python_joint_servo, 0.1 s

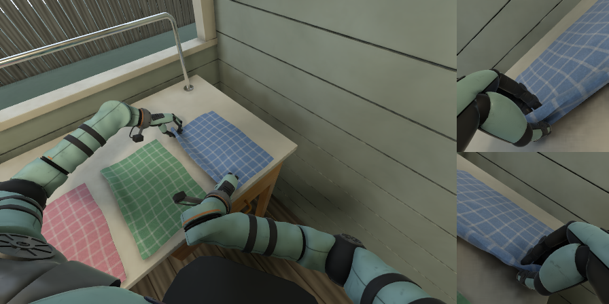R joints 48 -3 -74 101 40 -145 166, 368 127 861, 34 22 -91, 89 -40 23, 5, tips 13 32 104, 18 49 105, 3 50 104. L joints 20 61 -11 89 107 -58 -18, 522 365 861, 13 -21 -97, -81 55 -23, 12, tips 13 -27 104, 18 -52 105, 4 -52 105. Torso joints 243. Base. Head 17 46. Camera 134 27 1360, 57 20 -80, 29 -96 -4
right.servo_j([0.845, -0.058, -1.287, 1.761, 0.698, -2.533, 2.899])
right.gripper.move(0.005)
right.move_thumb(0.013, 0.032, 0.104)
right.move_index(0.018, 0.049, 0.105)
right.move_middle(0.003, 0.050, 0.104)
left.servo_j([0.354, 1.058, -0.200, 1.554, 1.870, -1.007, -0.310])
left.gripper.move(0.012)
left.move_thumb(0.013, -0.027, 0.104)
left.move_index(0.018, -0.052, 0.105)
left.move_middle(0.004, -0.052, 0.105)
torso.move(0.243)
base.move(0.000, 0.000, 0.000)
head.move(0.301, 0.801)

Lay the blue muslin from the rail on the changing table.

right.servo_j([0.878, -0.042, -1.293, 1.786, 0.764, -2.525, 2.907])
right.gripper.move(0.021)
right.move_thumb(0.013, 0.020, 0.105)
right.move_index(0.018, 0.058, 0.106)
right.move_middle(0.003, 0.057, 0.105)
left.servo_j([0.356, 1.084, -0.213, 1.571, 1.857, -1.017, -0.264])
left.gripper.move(0.021)
left.move_thumb(0.013, -0.021, 0.104)
left.move_index(0.018, -0.058, 0.105)
left.move_middle(0.004, -0.058, 0.105)
base.move(0.000, 0.000, -0.001)
